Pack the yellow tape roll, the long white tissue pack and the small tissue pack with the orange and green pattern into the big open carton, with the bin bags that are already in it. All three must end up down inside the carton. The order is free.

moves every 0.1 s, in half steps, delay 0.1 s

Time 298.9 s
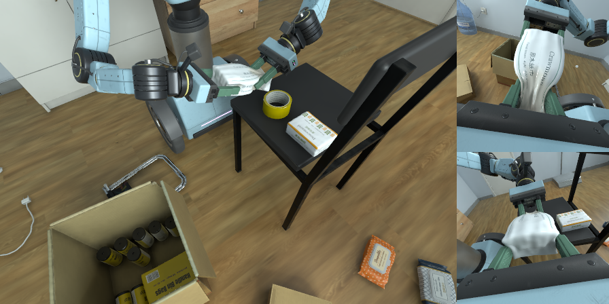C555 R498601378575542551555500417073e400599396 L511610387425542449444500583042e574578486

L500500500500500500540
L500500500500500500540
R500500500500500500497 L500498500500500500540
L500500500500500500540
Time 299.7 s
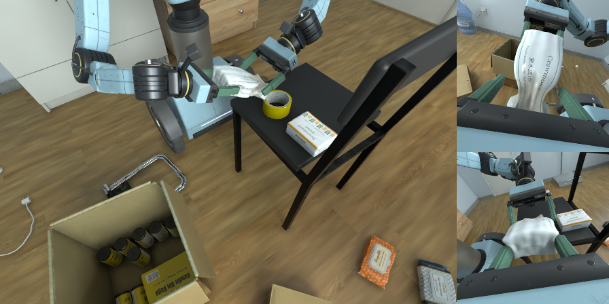C555 R497601377575542551555500417071e400599396 L511610387425542449444500583110e574578486

L502500502
R500500500 L513494509
L530484520
R487498491500504500500 L546476529
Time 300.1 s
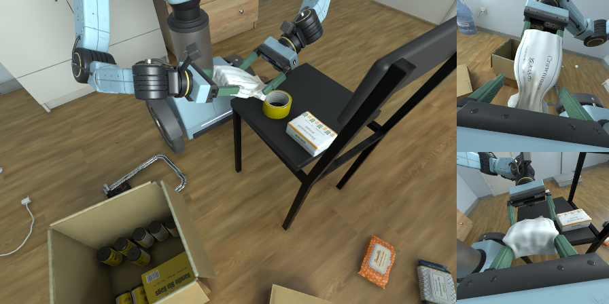C555 R497601377575542550556500417070e400599395 L512609387425542449444500583110e574578487

R470494476498512502500 L559474534500498500500
R451494459496522504497 L554482524504486498500
R438494444496530506500e437494511 L543498509508472497500
R433496441497534508500e437492513 L532510494510464495500e522466520
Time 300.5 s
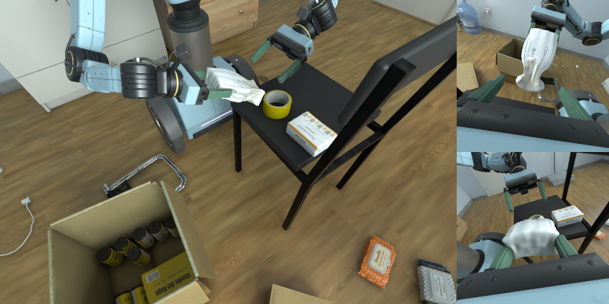C555 R491601373579545543548500412070e394598396 L524605393428543447441500580110e579574496

R440500444499536510500 L527516488510464495500e519460507
R448504448501536512500 L525516486510464495500e516458499
R452508451501534512500 L527518488510462495500e512462495
R454508453501534512497 L525516488510462497500
